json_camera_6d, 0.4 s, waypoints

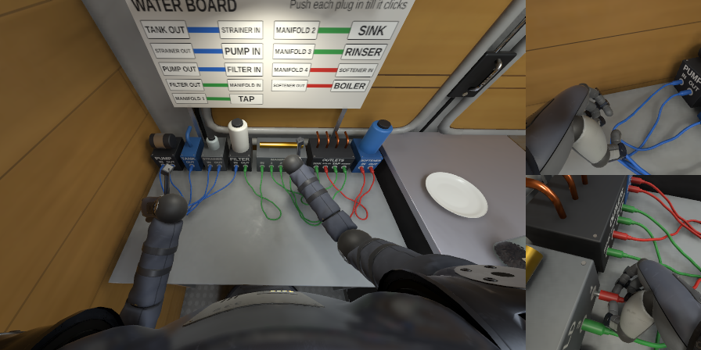R 171 -8 829, -20 10 98, 96 23 17, 2, tips 17 34 106, 18 58 108, 7 45 63, -10 43 56, -22 42 51. L -339 94 619, -5 10 99, 99 -9 6, 13, tips 18 -27 106, 17 -67 107, 6 -43 74, -10 -41 66, -21 -40 59. Base. Head -6 54. Camera 702, 0 -58 -81
{"right": {"position": [0.171, -0.008, 0.829], "rotation": [0.207, -0.969, 0.137, 0.958, 0.229, 0.173], "gripper": 0.002, "thumb": [0.017, 0.034, 0.106], "index": [0.018, 0.058, 0.108], "middle": [0.007, 0.045, 0.063], "ring": [-0.010, 0.043, 0.056], "little": [-0.022, 0.042, 0.051]}, "left": {"position": [-0.339, 0.094, 0.619], "rotation": [-0.091, -0.992, 0.091, 0.995, -0.085, 0.061], "gripper": 0.013, "thumb": [0.018, -0.027, 0.106], "index": [0.017, -0.067, 0.107], "middle": [0.006, -0.043, 0.074], "ring": [-0.010, -0.041, 0.066], "little": [-0.021, -0.040, 0.059]}, "base": [0.000, 0.000, 0.000], "head": [-0.106, 0.948]}

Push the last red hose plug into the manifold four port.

{"right": {"position": [0.171, -0.011, 0.830], "rotation": [0.192, -0.973, 0.125, 0.959, 0.213, 0.185], "gripper": 0.000, "thumb": [0.018, 0.035, 0.105], "index": [0.019, 0.059, 0.107], "middle": [0.007, 0.044, 0.071], "ring": [-0.010, 0.042, 0.061], "little": [-0.021, 0.040, 0.056]}, "left": {"position": [-0.340, 0.094, 0.620], "rotation": [-0.091, -0.992, 0.091, 0.995, -0.085, 0.061], "gripper": 0.013, "thumb": [0.017, -0.027, 0.107], "index": [0.017, -0.067, 0.107], "middle": [0.006, -0.043, 0.074], "ring": [-0.010, -0.041, 0.066], "little": [-0.021, -0.040, 0.059]}, "base": [0.000, 0.000, 0.000], "head": [-0.108, 0.948]}
